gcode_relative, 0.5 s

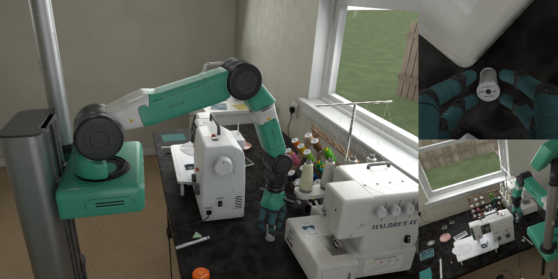R 571 71 52, 0 0 -100, -71 -71 0, 28, tips 18 -22 147, 18 22 146, -18 22 146, -18 -21 147. Camera 179 -853 795, 17 90 -40, 98 -19 0

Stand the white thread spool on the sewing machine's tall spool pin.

G91 G1 X0.0 Y0.0 Z-3.1 A0.0 B0.0 C0.0 S0.0
M100 (thumb) 0.0 19.2 -3.4
M100 (index) 0.0 -22.2 -6.0
M100 (middle) 0.0 -22.4 -5.8
M100 (ring) 0.0 23.6 -5.5
